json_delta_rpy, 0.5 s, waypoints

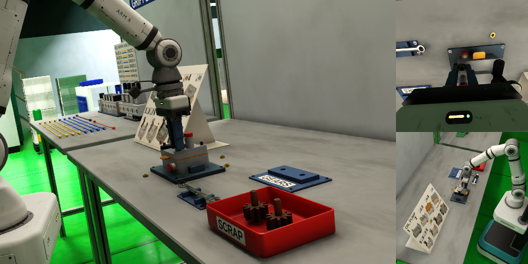R 482 137 88, 0 0 -100, -25 97 0, 20. Camera 355 -971 301, 16 97 -17, 97 -18 -13

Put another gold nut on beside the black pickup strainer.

{"arm": {"position": {"x": -25.8, "y": 25.3, "z": 15.0}, "rotation": {"roll": -0.2, "pitch": -0.1, "yaw": -0.1}}}
